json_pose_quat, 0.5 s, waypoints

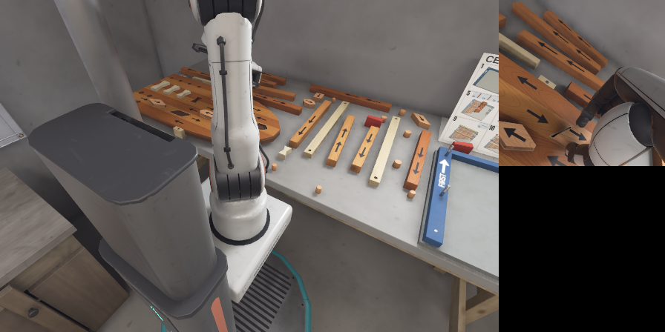R 485 288 933, 0 1 -100, 100 1 0, 16, tips 22 40 176, 22 90 178, 9 64 89, -15 60 80, -31 59 72. Base. Camera -258 -247 1409, 60 40 -69, 55 -84 -1
{"arm": {"position": [0.485, 0.288, 0.933], "rotation": [0.003, -0.705, -0.709, -0.003], "gripper": 0.016, "thumb": [0.022, 0.040, 0.176], "index": [0.022, 0.090, 0.178], "middle": [0.009, 0.064, 0.089], "ring": [-0.015, 0.060, 0.080], "little": [-0.031, 0.059, 0.072]}, "base": [0.000, 0.000, 0.000]}

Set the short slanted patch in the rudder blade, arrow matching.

{"arm": {"position": [0.489, 0.289, 0.931], "rotation": [0.003, -0.703, -0.711, -0.003], "gripper": 0.004, "thumb": [0.022, 0.048, 0.175], "index": [0.022, 0.083, 0.177], "middle": [0.009, 0.063, 0.093], "ring": [-0.015, 0.060, 0.082], "little": [-0.030, 0.058, 0.074]}}
